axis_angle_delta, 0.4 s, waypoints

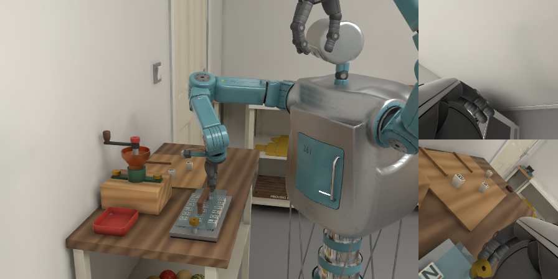R 378 -228 910, 0 0 -100, -52 -85 0, 21, tips 15 27 124, 24 64 125, 7 63 125. L 451 300 1406, 0 0 -100, -100 0 0, 45, tips 15 -17 124, 21 -77 125, 4 -77 125. Base. Camera 985 899 1471, -45 -84 -30, -89 47 1

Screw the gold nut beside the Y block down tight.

right position: 0.0 0.1 0.1; rotation: 0.00 0.00 -1.00 51.2; gripper: 0.3; thumb: 0.4 3.1 -1.1; index: -0.2 -1.4 -0.5; middle: -0.1 -1.4 -0.6
left position: -0.1 -0.1 0.1; gripper: 4.5; thumb: 0.0 0.1 0.0; index: 0.0 -0.1 0.0; middle: 0.0 0.0 0.0
base: 0.0 0.0 0.0
